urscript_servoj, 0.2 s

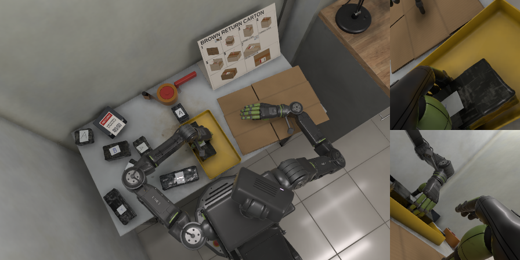R joints -19 49 14 103 144 -64 -101, 372 -275 72, 45 70 -55, 13 56 82, 96, tips 15 -13 121, 21 106 124, 4 106 125, -13 107 122, -28 104 102. L joints 88 22 -99 101 91 -61 -11, 393 -12 33, -1 28 -96, 1 96 28, 72, tips 15 1 124, 21 -86 126, 4 -87 125, -13 -85 122, -28 -86 109. Torso joints 301. Base. Camera 52 121 1482, 27 -9 -96, -51 -86 -6
servoj([-0.3356, 0.8596, 0.2509, 1.7939, 2.5158, -1.1090, -1.7591]) # right
rq_move(0) # right
set_thumb([0.015, -0.013, 0.121]) # right
set_index([0.021, 0.106, 0.124]) # right
set_middle([0.004, 0.106, 0.125]) # right
set_ring([-0.013, 0.107, 0.122]) # right
set_little([-0.028, 0.104, 0.102]) # right
servoj([1.5353, 0.3783, -1.7196, 1.7711, 1.5851, -1.0602, -0.2002]) # left
rq_move(63) # left
set_thumb([0.015, 0.001, 0.124]) # left
set_index([0.021, -0.086, 0.126]) # left
set_middle([0.004, -0.087, 0.125]) # left
set_ring([-0.013, -0.085, 0.122]) # left
set_little([-0.028, -0.086, 0.109]) # left
set_torso([0.301])
set_base([0.000, 0.000, 0.0000])

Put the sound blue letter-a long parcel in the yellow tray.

servoj([-0.3345, 0.8589, 0.2497, 1.7931, 2.5155, -1.1086, -1.7584]) # right
set_thumb([0.016, -0.017, 0.120]) # right
servoj([1.5230, 0.3904, -1.7206, 1.7735, 1.5825, -1.0450, -0.2138]) # left
rq_move(100) # left
set_thumb([0.015, -0.003, 0.124]) # left
set_index([0.021, -0.084, 0.126]) # left
set_middle([0.004, -0.086, 0.125]) # left
set_ring([-0.013, -0.084, 0.122]) # left
set_little([-0.029, -0.086, 0.109]) # left
